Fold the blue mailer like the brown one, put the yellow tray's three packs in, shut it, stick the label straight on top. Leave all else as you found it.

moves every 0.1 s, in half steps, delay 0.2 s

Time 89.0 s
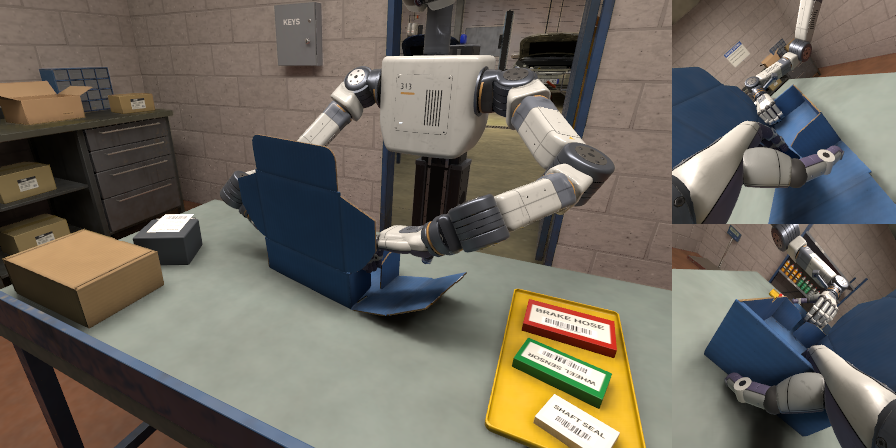C523 R474612450523595480578470445001t586517601i519532598m506534596r491532592l477541597e462581547 L526593409476595521570532436045t589481599i521420626m504422626r487423621l472419609e615553429

L567484438e523478494
L570500432504500502500e515482496
L573510431504500502500e506486496
L572512433504500502500e496486496
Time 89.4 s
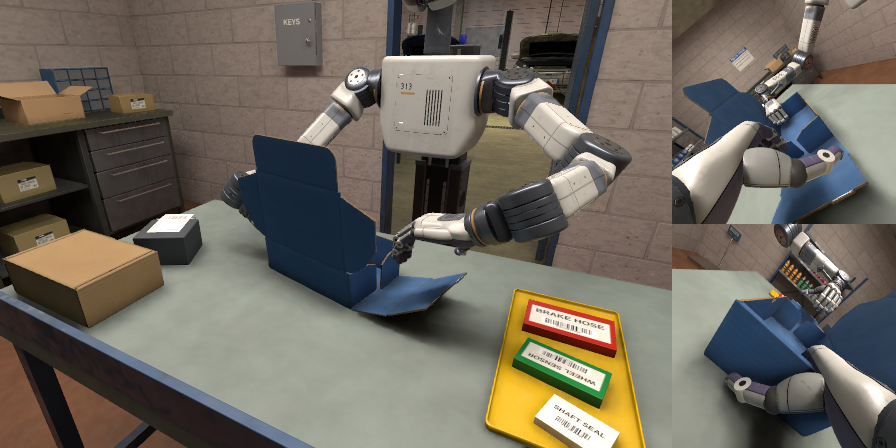C523 R474612450523595480578470445001t586517601i519532598m506534596r491532592l477541597e462581547 L538586400474594523569534436045t589481599i521420626m504422626r487423621l472419609e618549428

L572512433504500502500
L562512439
L532510463
L505506485
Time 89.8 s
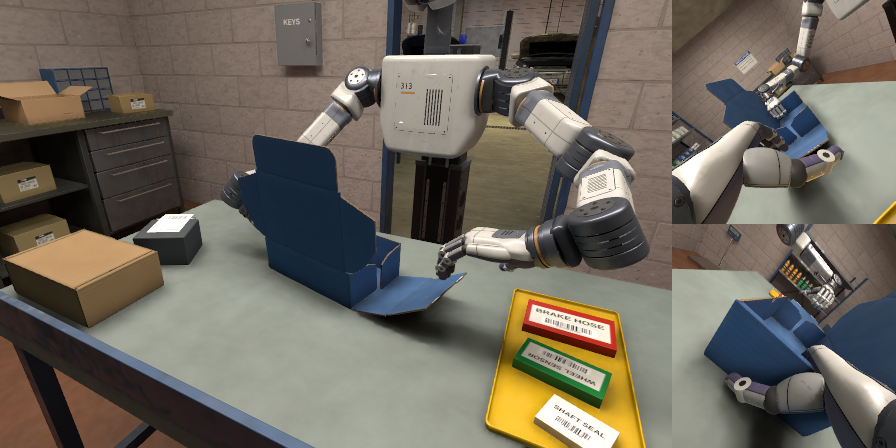C523 R474612450523595480578470445001t586517601i519532598m506534596r491532592l477541597e462580547 L556588386471593525568538438045t589481599i521420626m504422626r487423621l472419609e616545427

hold
hold
L494526495501498498500
L494548495501496498500
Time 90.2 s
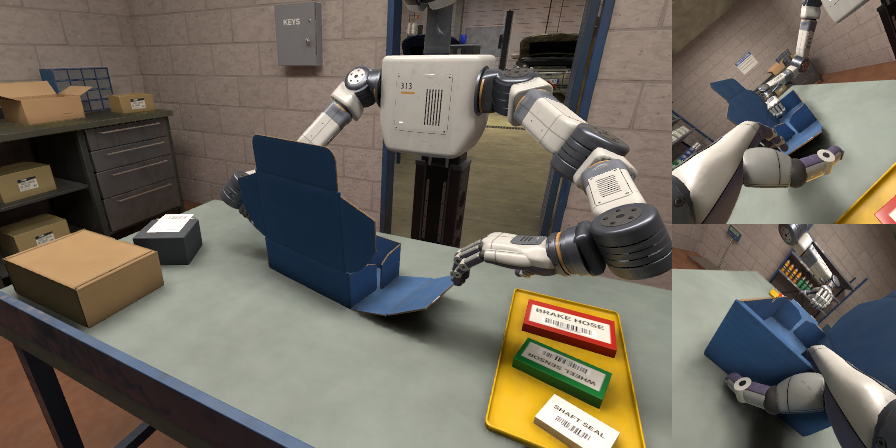C523 R474612450523595480578470445001t586517601i519532598m506534596r491532592l477541597e462580547 L557588385472593525568538437045t589481599i521420626m504422626r487423621l472419609e615545427

L492562498501494498500
L487558503
L476544512500500500500
L462526521502506501500
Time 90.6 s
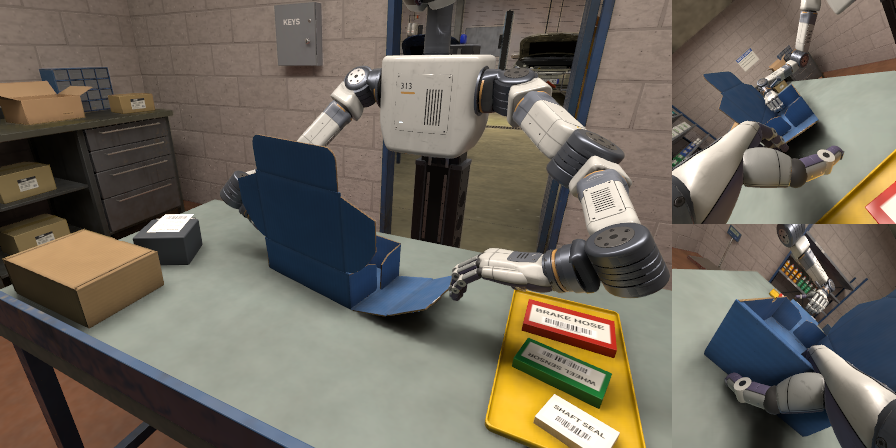C523 R474612450523595480578470445001t586517601i519532598m506534596r491532592l477541597e462580547 L557596385472593524570537439045t589481599i521420626m504422626r487423621l472419609e614548427

L459488524508506506500
L457458528513504513500m501497500
L456444529514502516500m501493501e524500501
L451446536515500514500m501491501
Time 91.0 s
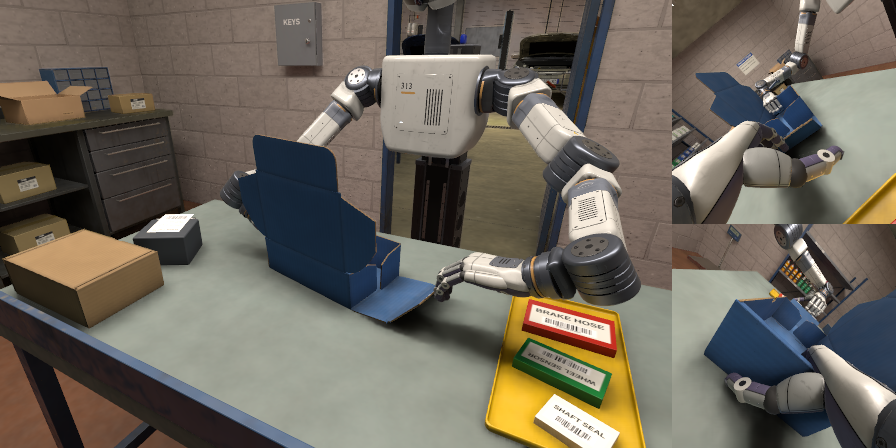C523 R474612450523595480578470445001t586517601i519532597m506534596r491532592l477541597e462580547 L550595390467590529567544439043t589481599i521420626m504425625r487423621l472419609e614551429

L445454542512500508500m501491501
L438462547507500504500m500495500
L433474553m500502500
L430484554502500501500m499507499e505508503
